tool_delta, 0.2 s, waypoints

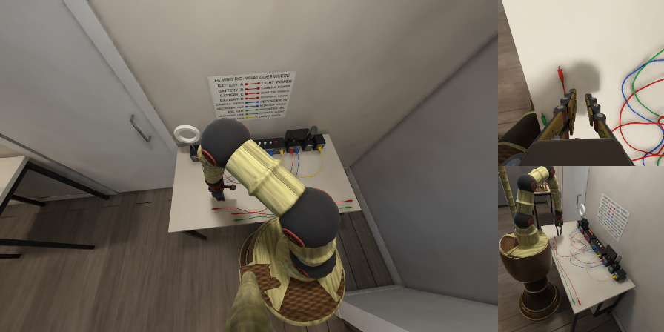R -161 964 319, -2 100 1, 1 -1 100, 20. Base. Head -6 61. Camera 1051, 0 88 48, 100 0 0

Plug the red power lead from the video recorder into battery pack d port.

R526463511501500483500 B500500500
